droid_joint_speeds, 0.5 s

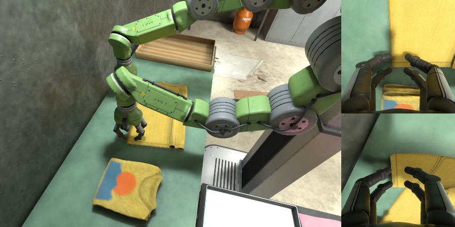R joints -19 88 -22 3 156 82 -45, 661 -4 839, 0 0 -100, -76 -65 0, 27, tips 19 -21 146, 18 22 147, -18 21 147, -18 -21 146. L joints 3 7 43 59 54 -140 59, 554 224 839, 0 0 -100, -99 -15 0, 27, tips 18 22 147, 18 -21 147, -18 -21 147, -18 21 147. Torso joints 689. Base. Camera 343 601 1455, 11 -64 -76, -97 -25 7

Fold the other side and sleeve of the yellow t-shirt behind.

[0.00, 0.02, -0.02, -0.02, 0.01, -0.02, 0.01, 0.78, 0.000, 0.000, 0.000, 0.000, 0.000, 0.000, 0.000, 0.000, 0.000, 0.000, 0.000, 0.000, 0.00, 0.00, 0.00, 0.00, 0.00, 0.00, 0.00, 0.78, 0.000, 0.000, 0.000, 0.000, 0.000, 0.000, 0.000, 0.000, 0.000, 0.000, 0.000, 0.000, 0.000, 0.000, 0.000, 0.000]
